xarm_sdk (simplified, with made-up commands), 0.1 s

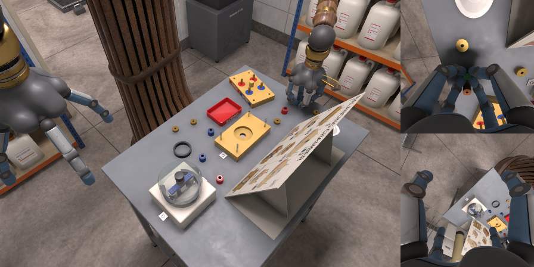R 412 -627 373, 0 0 -100, 10 99 0, 195, tips 0 -110 179, 109 0 179, 0 109 179, -109 0 179. L 636 155 25, 0 0 -100, 54 -84 0, 15, tips 0 18 178, 18 0 178, 0 -17 179, -17 0 178. Base. Camera 868 -687 816, -43 46 -78, 76 65 -5
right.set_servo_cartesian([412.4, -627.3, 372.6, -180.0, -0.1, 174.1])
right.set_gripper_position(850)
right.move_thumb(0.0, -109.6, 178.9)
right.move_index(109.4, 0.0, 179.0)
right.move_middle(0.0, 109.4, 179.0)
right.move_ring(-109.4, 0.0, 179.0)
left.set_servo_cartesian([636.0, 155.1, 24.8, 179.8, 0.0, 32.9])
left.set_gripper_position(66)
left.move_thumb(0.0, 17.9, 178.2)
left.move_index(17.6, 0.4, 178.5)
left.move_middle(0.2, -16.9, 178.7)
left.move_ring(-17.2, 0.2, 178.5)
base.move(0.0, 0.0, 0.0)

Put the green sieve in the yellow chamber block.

right.set_servo_cartesian([412.3, -627.4, 372.7, -180.0, 0.0, 174.1])
left.set_servo_cartesian([635.9, 154.4, 44.6, 179.8, 0.0, 33.0])
left.set_gripper_position(3)
left.move_thumb(0.0, 12.3, 174.9)
left.move_index(8.4, 0.1, 173.4)
left.move_middle(0.1, -8.1, 174.1)
left.move_ring(-8.0, 0.1, 173.4)
base.move(0.0, 0.1, 0.0)
